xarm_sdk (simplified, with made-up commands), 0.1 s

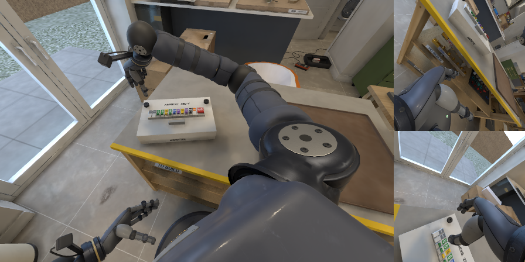R 600 -209 199, 0 0 -100, 100 2 0, 68, tips 15 5 125, 24 88 126, 6 88 126, -10 40 66, -21 40 59. L 236 10 23, -60 -78 -18, -76 49 42, 96, tips 15 12 123, 21 -106 124, 4 -106 125, -13 -107 122, -28 -104 102. Base. Head -43 53. Camera 105 -51 544, 44 -41 -80, -68 -73 0
right.set_servo_cartesian([599.8, -208.9, 198.6, -179.9, -0.2, 91.4])
right.set_gripper_position(602)
right.move_thumb(15.0, 5.3, 124.7)
right.move_index(23.8, 88.3, 125.5)
right.move_middle(6.4, 88.2, 125.7)
right.move_ring(-9.8, 40.0, 65.8)
right.move_little(-21.2, 39.6, 59.0)
left.set_servo_cartesian([236.0, 9.8, 22.9, 113.1, -62.9, -58.2])
left.set_gripper_position(850)
left.move_thumb(15.1, 12.0, 123.1)
left.move_index(21.1, -105.7, 124.2)
left.move_middle(4.0, -106.2, 125.3)
left.move_ring(-12.5, -106.9, 121.5)
left.move_little(-28.1, -104.4, 102.2)
base.move(0.0, 0.0, 0.0)
head.move(-42.9, 52.7)

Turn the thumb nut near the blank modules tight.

finish()
